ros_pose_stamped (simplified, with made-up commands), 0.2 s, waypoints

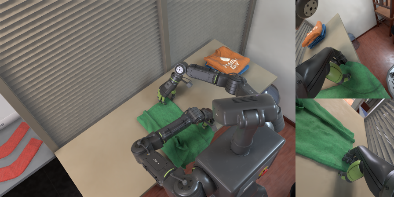R 574 -139 15, 0 1 -100, 17 99 1, 35, tips 15 22 124, 21 71 125, 4 72 125, -13 73 122, -27 74 110. L 306 -186 16, 1 0 -100, -10 100 0, 37, tips 14 -20 124, 21 -72 125, 4 -72 125, -13 -73 122, -28 -75 109. Base. Camera -174 439 1290, 52 -31 -79, -63 -77 -12
right_pose: {position: {x: 0.5736, y: -0.1388, z: 0.0152}, orientation: {x: -0.085, y: -0.996, z: -0.006, w: 0.001}}
right_gripper: {position: 0.0350}
right_thumb: {thumb_x: 0.0145, thumb_y: 0.0215, thumb_z: 0.1242}
right_index: {index_x: 0.0209, index_y: 0.0713, index_z: 0.1253}
right_middle: {middle_x: 0.0038, middle_y: 0.0717, middle_z: 0.1248}
right_ring: {ring_x: -0.0126, ring_y: 0.0728, ring_z: 0.1216}
right_little: {little_x: -0.0272, little_y: 0.0744, little_z: 0.1095}
left_pose: {position: {x: 0.3062, y: -0.1860, z: 0.0156}, orientation: {x: -0.049, y: 0.999, z: -0.001, w: 0.005}}
left_gripper: {position: 0.0368}
left_thumb: {thumb_x: 0.0140, thumb_y: -0.0205, thumb_z: 0.1244}
left_index: {index_x: 0.0210, index_y: -0.0722, index_z: 0.1255}
left_middle: {middle_x: 0.0043, middle_y: -0.0724, middle_z: 0.1253}
left_ring: {ring_x: -0.0128, ring_y: -0.0727, ring_z: 0.1218}
left_little: {little_x: -0.0280, little_y: -0.0746, little_z: 0.1094}
base: {forward: 0.0000, left: 0.0000, turn_left: 0.000}

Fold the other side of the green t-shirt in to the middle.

right_pose: {position: {x: 0.5733, y: -0.1397, z: 0.0103}, orientation: {x: -0.085, y: -0.996, z: -0.001, w: 0.003}}
right_gripper: {position: 0.0294}
right_thumb: {thumb_x: 0.0155, thumb_y: 0.0265, thumb_z: 0.1237}
right_index: {index_x: 0.0209, index_y: 0.0689, index_z: 0.1248}
right_middle: {middle_x: 0.0038, middle_y: 0.0718, middle_z: 0.1253}
right_ring: {ring_x: -0.0126, ring_y: 0.0668, ring_z: 0.1216}
right_little: {little_x: -0.0272, little_y: 0.0684, little_z: 0.1095}
left_pose: {position: {x: 0.3065, y: -0.1856, z: 0.0121}, orientation: {x: -0.050, y: 0.999, z: -0.003, w: 0.004}}
left_gripper: {position: 0.0157}
left_thumb: {thumb_x: 0.0163, thumb_y: -0.0362, thumb_z: 0.1213}
left_index: {index_x: 0.0209, index_y: -0.0638, index_z: 0.1244}
left_middle: {middle_x: 0.0043, middle_y: -0.0679, middle_z: 0.1242}
left_ring: {ring_x: -0.0128, ring_y: -0.0667, ring_z: 0.1218}
left_little: {little_x: -0.0280, little_y: -0.0686, little_z: 0.1094}
base: {forward: -0.0006, left: -0.0002, turn_left: 0.000}
